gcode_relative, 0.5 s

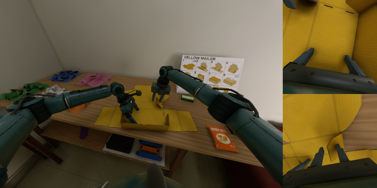R 612 -38 49, 3 15 -99, 4 -99 -15, 40. L 488 85 18, 2 -43 -90, -100 -4 0, 100. Base. Camera 113 10 459, 80 9 -59, 11 -99 0

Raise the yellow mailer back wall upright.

T1 G91 G1 X27.1 Y-35.7 Z-0.6 A-6.6 B-6.0 C-0.1 S23.1
T2 G91 G1 X0.0 Y0.0 Z0.0 A0.0 B0.0 C0.0 S100.3
